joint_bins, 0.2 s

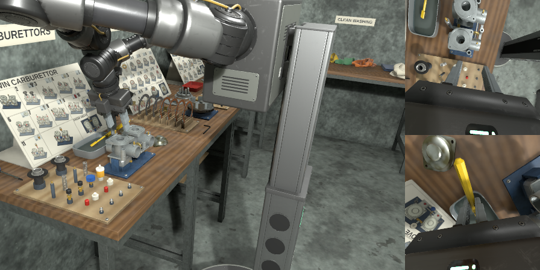R joints 85 -11 -122 53 -66 14 89, 572 -17 908, -3 -7 -100, -93 37 0, 13. L joints 108 46 -123 136 -47 -3 84, 381 204 1046, 0 -34 -94, -100 0 0, 46. Torso joints 851. Base. Camera -176 971 1428, 32 -86 -40, -92 -38 6

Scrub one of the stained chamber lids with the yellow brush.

128 127 128 127 128 128 128 0 128 129 128 128 128 128 127 107 128 128 128 128
